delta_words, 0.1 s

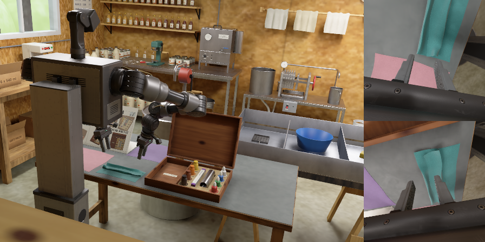R -177 811 1738, -21 98 7, -34 -1 -94, 39. L -387 811 1808, 21 97 -8, -34 0 -94, 41. Base. Camera 924, 2 32 95, 100 -6 0

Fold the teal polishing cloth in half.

R left 1 down 19 away 4 tipnear 1 tipright 2 L right 9 down 19 away 1 tipleft 2 B500500500
